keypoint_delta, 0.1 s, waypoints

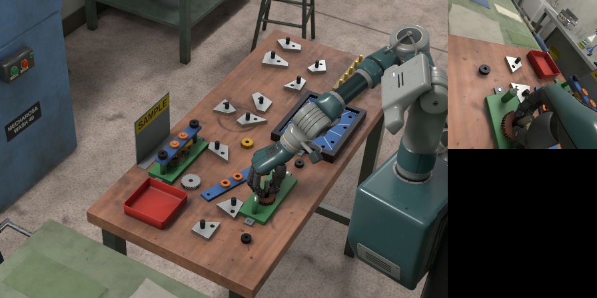R 150 1301 1368, 1 100 -1, -98 1 -21, 13, tips 15 34 124, 24 61 125, 6 62 125, -10 40 61, -21 40 55. Base. Camera 1347, 2 65 76, 100 -3 0

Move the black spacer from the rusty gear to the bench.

R499466501487501498512500503t500511497i499495498m500495498r500501497l500500498 B500500500
